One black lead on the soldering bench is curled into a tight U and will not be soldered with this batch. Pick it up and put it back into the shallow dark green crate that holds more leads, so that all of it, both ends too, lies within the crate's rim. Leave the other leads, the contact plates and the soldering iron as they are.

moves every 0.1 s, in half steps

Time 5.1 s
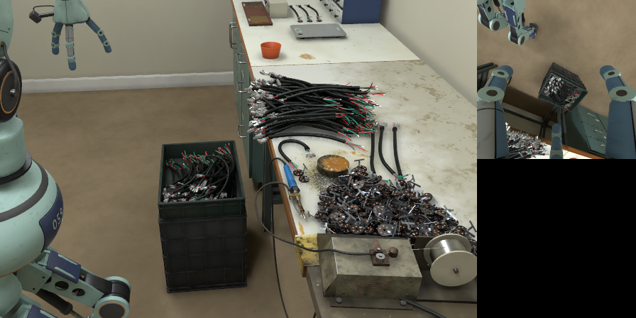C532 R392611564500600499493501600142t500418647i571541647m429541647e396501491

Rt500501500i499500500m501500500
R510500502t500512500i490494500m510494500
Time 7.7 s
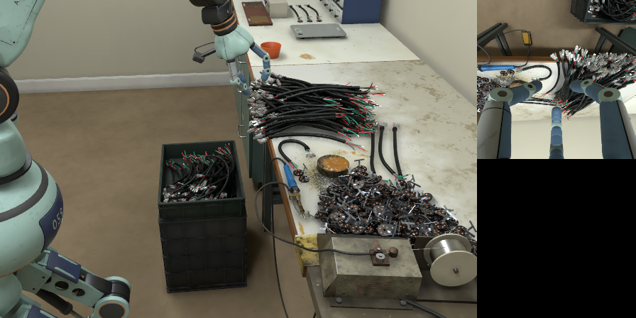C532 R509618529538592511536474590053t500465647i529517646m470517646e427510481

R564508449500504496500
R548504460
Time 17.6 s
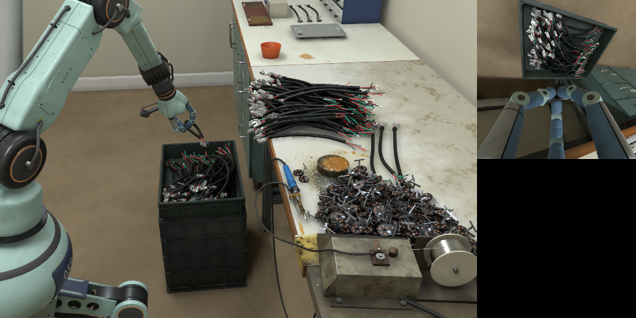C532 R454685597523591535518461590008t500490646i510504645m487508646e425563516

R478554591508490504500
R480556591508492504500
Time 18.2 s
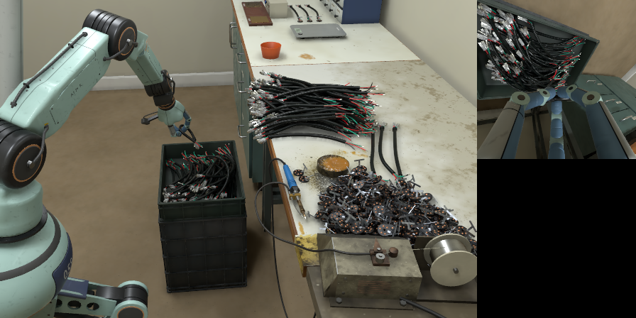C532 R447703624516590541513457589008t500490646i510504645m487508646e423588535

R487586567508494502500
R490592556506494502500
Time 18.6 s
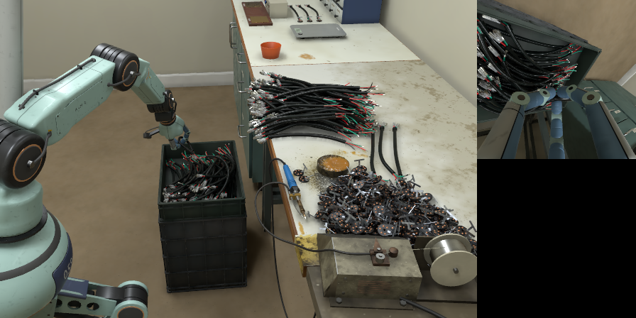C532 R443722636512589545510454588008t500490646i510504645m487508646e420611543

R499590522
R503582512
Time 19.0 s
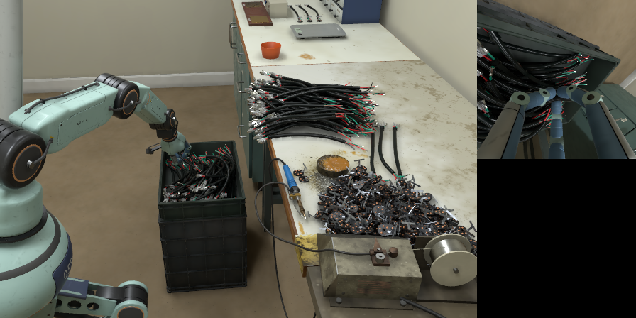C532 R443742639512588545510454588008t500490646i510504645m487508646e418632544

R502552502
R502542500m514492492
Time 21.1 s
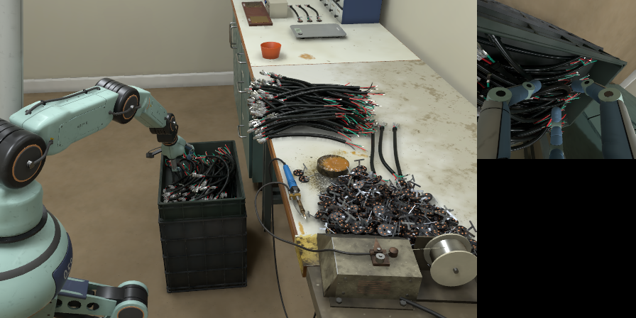C532 R443741639513588546510453588064t500459647i534520647m466519647e417635544

R495400484i518510500
R493396476
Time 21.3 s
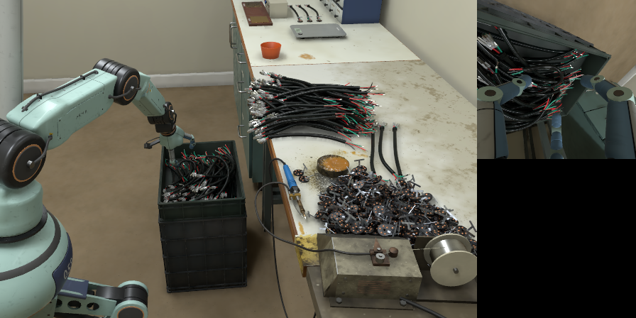C532 R442730637513588546510453588091t500446647i546526647m454526647e419622544

R493398474
R493406476
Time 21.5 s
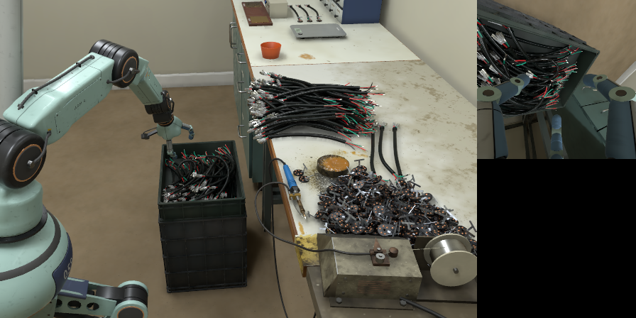C532 R442719634513588546510453588095t500444646i548528647m452528647e420609542

R493426482
R495446486
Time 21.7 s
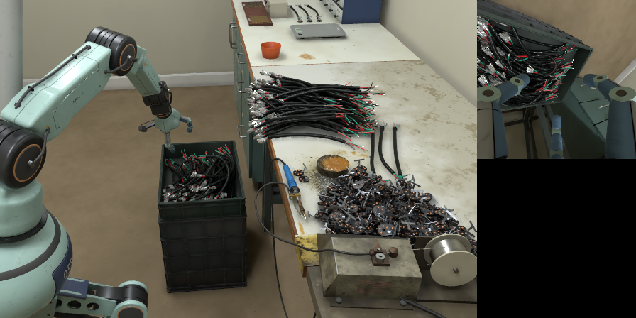C532 R441713633513588546510453588095t500444646i548528647m452528647e421600540

R498472492
hold
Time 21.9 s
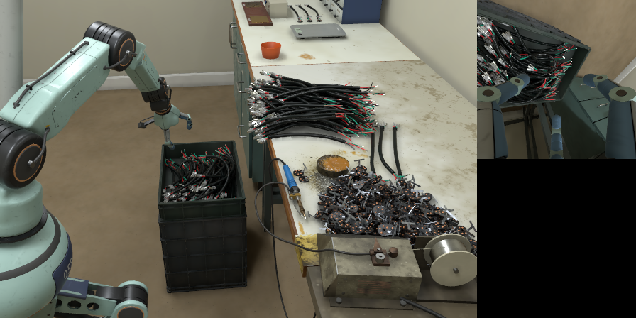C532 R441709632513588546510453588095t500444646i548528647m452528647e421596539

hold
hold
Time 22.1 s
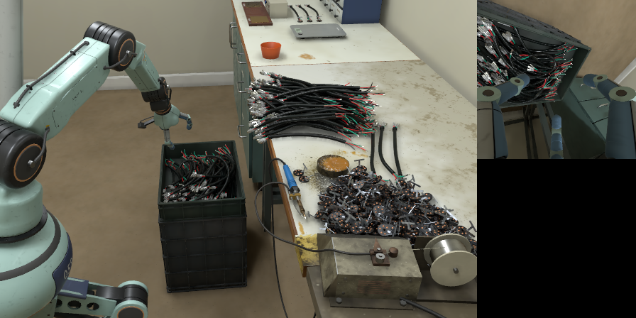C532 R441710632513588545510453588095t500444646i548528647m452528647e421596539

hold
hold
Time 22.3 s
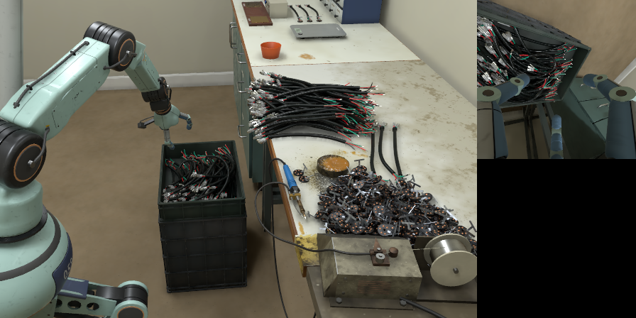C532 R441710632513588545510453588095t500444646i548528647m452528647e421596539

hold
hold
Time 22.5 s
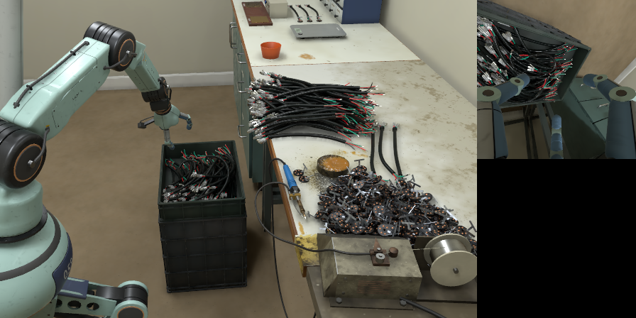C532 R441710632513588545510453588095t500444646i548528647m452528647e421597539

hold
hold
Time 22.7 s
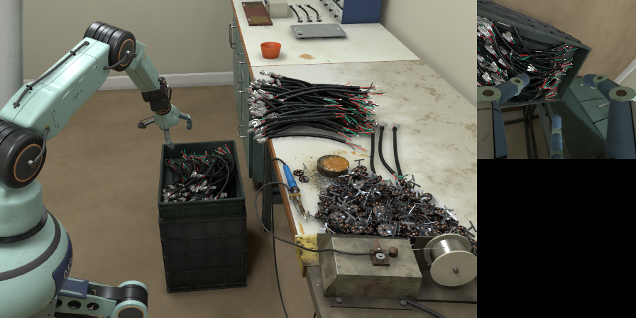C532 R441710632513588545510453588095t500444646i548528647m452528647e421597539

done
